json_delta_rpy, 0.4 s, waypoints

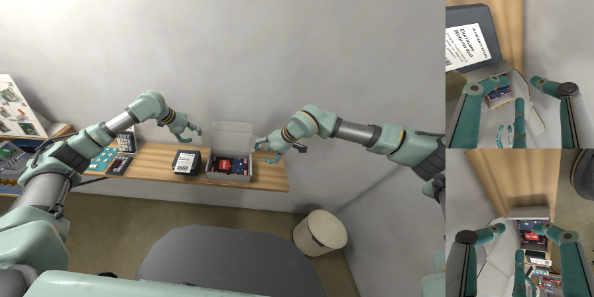R 554 -131 173, 30 30 -91, -75 66 -3, 56, tips 0 -36 147, 30 17 147, -33 19 146. L 619 196 193, 39 -39 -84, 88 42 22, 44, tips 0 30 147, 26 -15 147, -26 -15 147. Base. Head 6 46. Camera 107 8 643, 69 7 -72, 10 -100 0

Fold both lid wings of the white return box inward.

{"right": {"position": {"x": 50.6, "y": -14.4, "z": 5.5}, "rotation": {"roll": -1.7, "pitch": -10.8, "yaw": 14.1}, "grip": 0.20, "thumb": {"thumb_x": 0.0, "thumb_y": 14.6, "thumb_z": -3.0}, "index": {"index_x": -15.9, "index_y": -9.4, "index_z": -5.0}, "middle": {"middle_x": 16.5, "middle_y": -9.9, "middle_z": -4.0}}, "left": {"position": {"x": 3.8, "y": -17.1, "z": -10.9}, "rotation": {"roll": 0.0, "pitch": 0.1, "yaw": -0.5}, "thumb": {"thumb_x": 0.0, "thumb_y": -0.3, "thumb_z": 0.3}, "index": {"index_x": 0.7, "index_y": -0.4, "index_z": 0.3}, "middle": {"middle_x": -0.3, "middle_y": -0.1, "middle_z": 0.1}}, "base": {"forward": 0.1, "left": -0.1, "turn_left": 0.0}, "head": {"pan": -0.1, "tilt": 0.0}}
